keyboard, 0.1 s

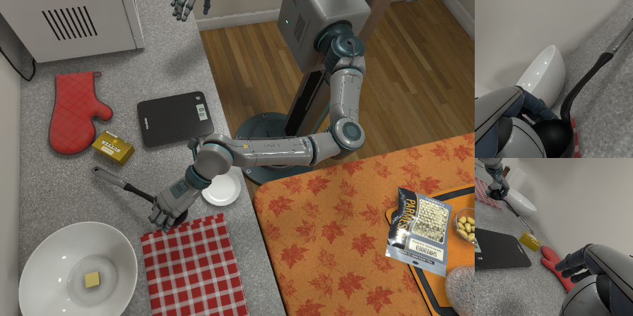R -83 677 809, -21 94 -27, -58 -35 -74, 93, tips 15 -10 122, 21 103 119, 4 105 123, -13 105 119, -28 102 98. L -113 781 204, -10 96 -27, 83 23 51, 55, tips 12 -14 121, 21 -84 123, 5 -84 123, -12 -83 119, -27 -81 107. Camera 849, 7 90 42, 100 -8 0

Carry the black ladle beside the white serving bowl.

L> d15 r5 w5 i2 q2 l1 x15
